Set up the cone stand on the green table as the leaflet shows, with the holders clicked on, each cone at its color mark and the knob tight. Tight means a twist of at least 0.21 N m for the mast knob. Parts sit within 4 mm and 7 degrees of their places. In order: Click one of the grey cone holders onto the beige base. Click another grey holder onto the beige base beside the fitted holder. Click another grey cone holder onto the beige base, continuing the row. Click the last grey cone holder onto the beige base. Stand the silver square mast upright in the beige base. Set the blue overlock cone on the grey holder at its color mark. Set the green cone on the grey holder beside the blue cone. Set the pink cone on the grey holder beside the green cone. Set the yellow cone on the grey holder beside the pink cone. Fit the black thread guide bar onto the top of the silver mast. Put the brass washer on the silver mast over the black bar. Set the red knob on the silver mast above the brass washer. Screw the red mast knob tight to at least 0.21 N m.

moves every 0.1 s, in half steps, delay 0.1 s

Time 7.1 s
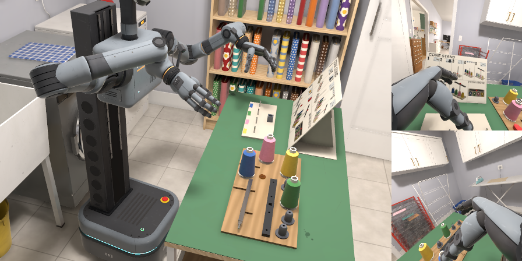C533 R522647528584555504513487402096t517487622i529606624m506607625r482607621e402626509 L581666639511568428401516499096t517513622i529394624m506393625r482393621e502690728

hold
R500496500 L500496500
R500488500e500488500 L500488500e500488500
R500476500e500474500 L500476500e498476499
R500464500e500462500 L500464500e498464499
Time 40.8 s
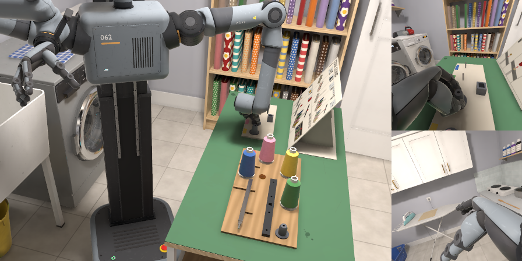C533 R424603453556555438433487427096t517487622i529606623m506607625r482607621e332582533 L581717618551584517528503404018t519471623i525436624m506438623r486458556e574596596

L500502500t500501500i500498500m500497500
Lt500501500i500497500m500496501
Lt500505500i501494500m500492501r500501502
Lt499506500i501494501m500490502r500501505
Lt498505500m500489502r500502506
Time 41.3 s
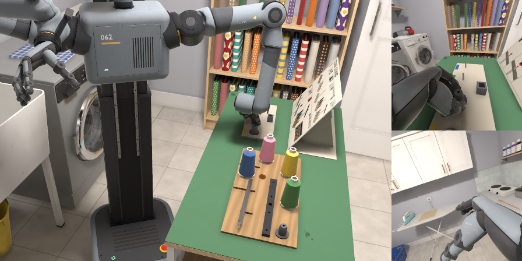C533 R424603453556555438433487427096t517487622i529606623m506607625r482607621e332582533 L581717618551584517528503404027t519476623i526431624m506434623r487458557e574596596

Lr500502506
Lm500499500r500501505
Lm500502500r500500504
hold
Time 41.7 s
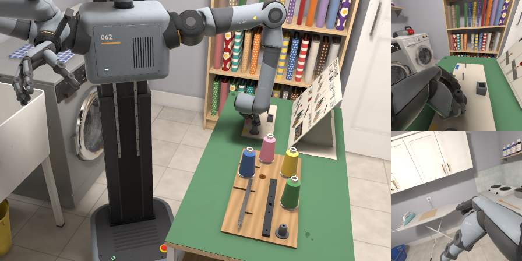C533 R424603453556555438433487427096t517487622i529606623m506607625r482607621e332582533 L581717618551584517528503404036t517479623i526428625m506426624r487460565e574596596

hold
L501476496500502500500t500501500i500497500m500498500
L503452487500504500500m500498500
L504438462500508500500i500498500
L507432437498516499500
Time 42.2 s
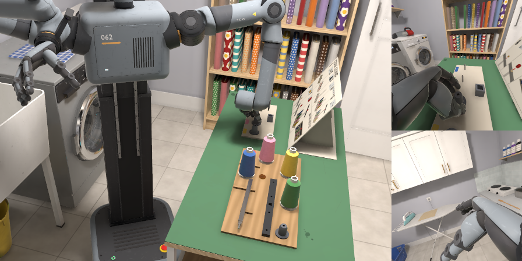C533 R424603453556555438433487427096t517487622i529606623m506607625r482607621e332582533 L581712617551584517527503404038t517480623i526426625m506426624r487460566e572591600

L511428422500520497500
L512430415500520497500
L510438411500522497500
L508444407500524497500
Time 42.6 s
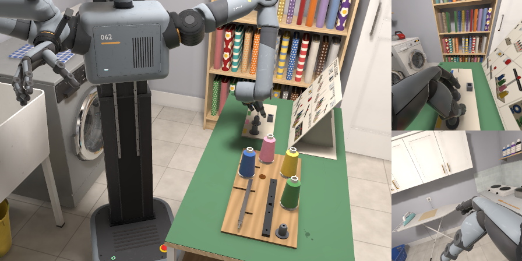C533 R424603453556555438433487427096t517487622i529606623m506607625r482607621e332581533 L582697601553584510514502401039t517480623i526425625m506425624r487460566e567583608

L503454400498524499500
L500464398500524500500
L495476394501526498500
L493486390500526497500
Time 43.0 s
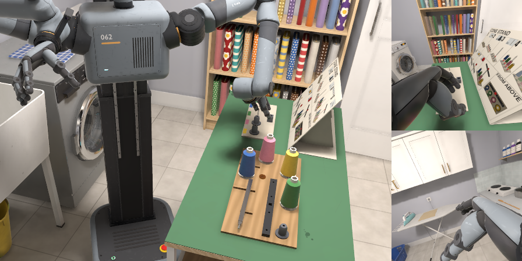C533 R424603453556555438433487427096t517487622i529606623m506607625r482607621e332581533 L583687580554584500497502400039t517480623i526425625m506425624r487460566e568583606

L490494390498526499500
L489498392498526499500
L488500393498526499500
L488500393498526499500e515524430
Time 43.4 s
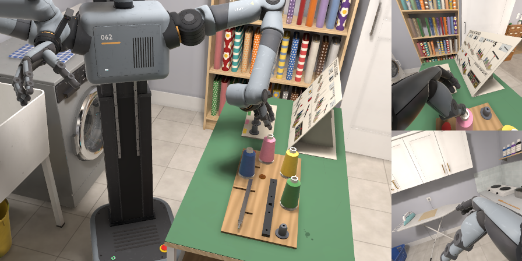C533 R424603453556555438433487427096t517487622i529606623m506607625r482607621e332582533 L581685556554584490478502403039t517480623i526425625m506425624r487460566e573589593

L488500393498526499500e509522428
L488500393498526499500e505522433
L488500393497526500500e499520433
L488500393497526500500
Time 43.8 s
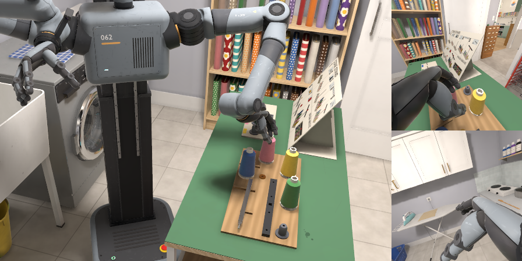C533 R424603453556555438433487427096t517487622i529606623m506607625r482607621e332582533 L578685532551583479459502409039t517480623i526425625m506425624r487460566e575595577

L488500393498528499500
L488500393498528499500
L488500393498526499500
L489500394497526500500
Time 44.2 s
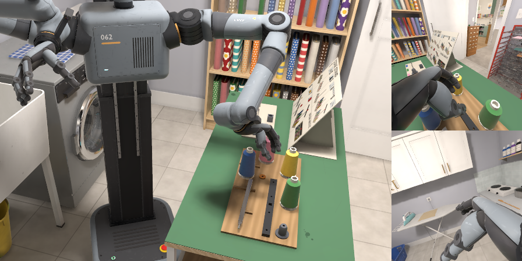C533 R424603453556555438433487427096t517487622i529606623m506607625r482607621e332581533 L575685508546583468442501419039t517480623i526425625m506425624r487460566e574599563

L488502393497526500500
L488510396498526499500
L490532403498524499500
L492552414497522500500
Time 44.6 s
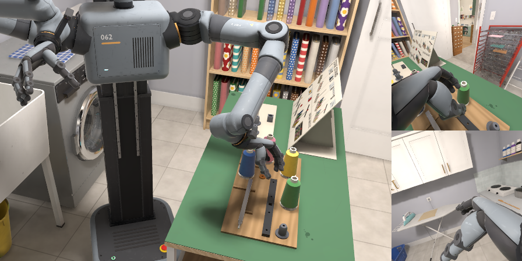C533 R424603453556555438433487427096t517487622i529606623m506607625r482607621e332581533 L572686485540583460428501431039t517480623i526425625m506425624r487460566e570603550

L494574439497516500500
L496586466497510500500
L500572487500506500500
L501548498
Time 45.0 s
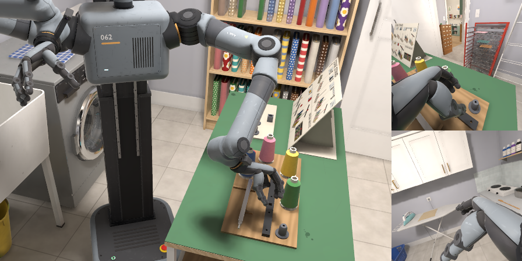C533 R424603453556555438433487427096t517487622i529606623m506607625r482607621e332581533 L571700470535582455420501440039t517480623i526425625m506425624r487460566e564612540

L500526503
L500512503
hold
hold
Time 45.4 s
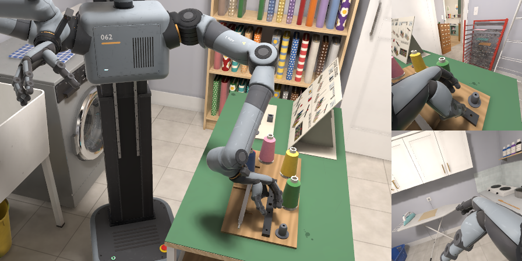C533 R424603453556555438433487427096t517487622i529606623m506607625r482607621e332581533 L571707470535582455419501441039t517480623i526425625m506425624r487460566e562616539

hold
L514512486
L526524470
L531532461499500502500
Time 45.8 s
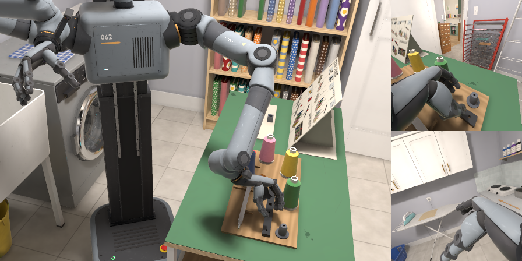C533 R424603453556555438433487427096t517487622i529606623m506607625r482607621e332582533 L573709468535582455419501441039t517480623i526425625m506425624r487460566e561617538

L532534459t500498500i500502500m500503500
L527530466t500492500i499508500m500508500
L517524478t500489500i499512500m500512500
L507512491500500500500t500490500i499512500m500512500
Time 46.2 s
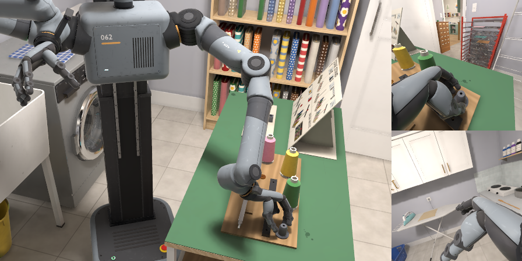C533 R424603453556555438433487427096t517487622i529606623m506607625r482607621e332582533 L579715460534582454419501441029t517476623i526430625m506431625r487460566e556623534

L502502497t500492500i499505500m500505500
Lt500501500i500501500m500499500
Lt501495498i500504498m500501498r500500499
Lt501490496i499507497m500505497r500500497
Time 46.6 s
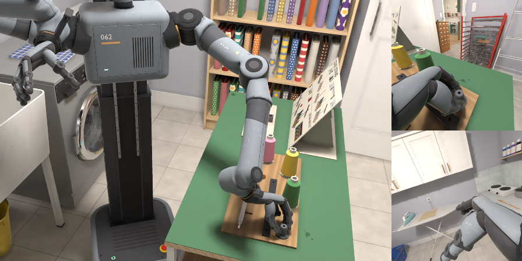C533 R424603453556555438433487427096t517487622i529606623m506607625r482607621e332582533 L580716459534582454419501441020t517472624i525435625m506437625r487460566e555625533

Lt501486495i499508497m500507497
L500496500t501487496m500505498r500500497
L499476502i499508498m500506498r500500497
L500448500t502487497r500500497
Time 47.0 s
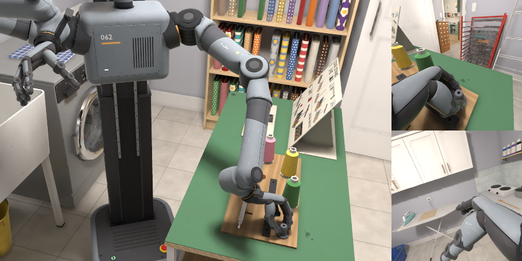C533 R424603453556555438433487427096t517487622i529606623m506607625r482607621e332582533 L580716459534582454419501441017t517471623i525437624m506438623r487460563e555625533

L502420501r500500497
L500402503r500500497
L498396516500496500500
L495398532500494500500
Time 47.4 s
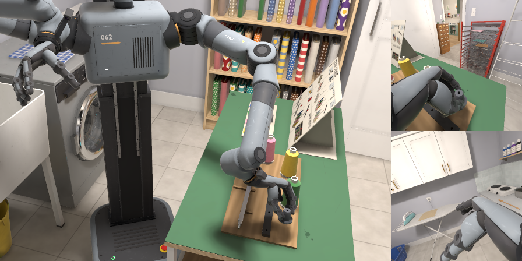C533 R424603453556555438433487427096t517487622i529606623m506607625r482607621e332582533 L580698460534582454420500441017t517471623i525437624m506438624r487460559e560615536

L494414556500490500500r500499499
L492436581500486500500
L490462597500482500500e526462551
L490482607500480500500r500499499
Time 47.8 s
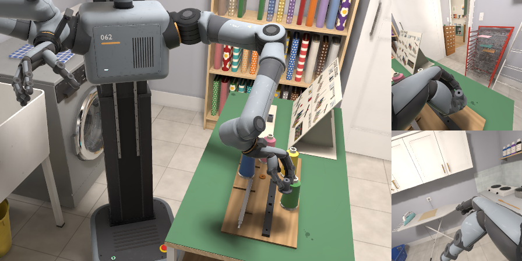C533 R424603453557555438433487427096t517487622i529606623m506607625r482607621e332582533 L578681474538582457425500434017t517471623i525437624m506438624r487459558e568603546

L488494608503480500500
L487500610503482500500
L488502608500482500500
L489502611500480500500
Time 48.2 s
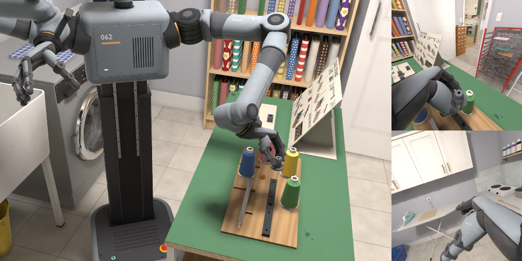C533 R424603453556555438433487427096t517487622i529606623m506607625r482607621e332581533 L575679497543582462434500425017t517471623i525437624m506438624r487458557e572598558

L487502613502480501500
L487502610502480501500
L489502611501480498500
L489502611501480498500
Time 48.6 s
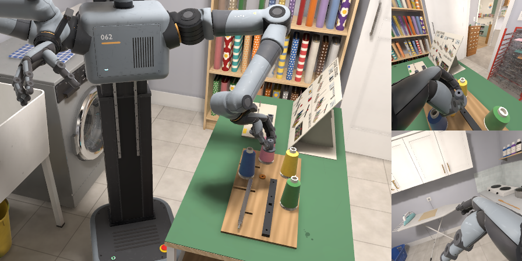C533 R424603453557555438433487427096t517487622i529606623m506607625r482607621e332581533 L573680521548582468445499416017t517471623i525437624m506438624r487458557e575595572

L493504609502480501500
L495508609502480501500
L498512608500480500500
L501514608500482500500
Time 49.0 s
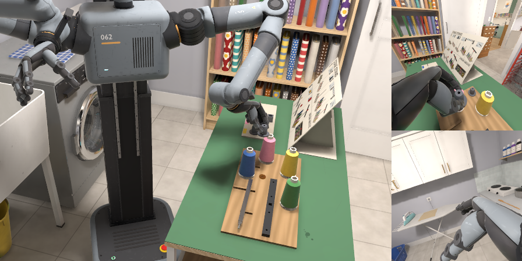C533 R424603453556555438433487427096t517487622i529606623m506607625r482607621e332581533 L572681545552582475458500409017t517471623i525437624m506438624r487458557e575592586

L507516607502482501500
L509520604502482501500
L512524604500482500500
L515526604500480500500
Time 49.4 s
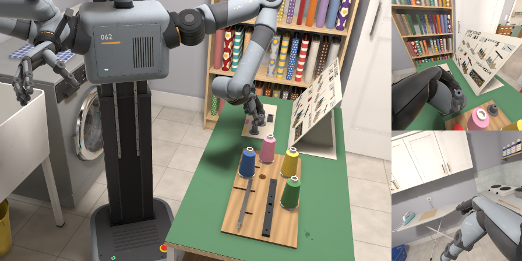C533 R424603453557555438433487427096t517487622i529606623m506607625r482607621e332581533 L573685569555582482470499405017t517471623i525437624m506438624r487458557e571586599

L516526602502480501500e476478547
L516526602502482501500
L516526602500482500500
L516526605502482501500
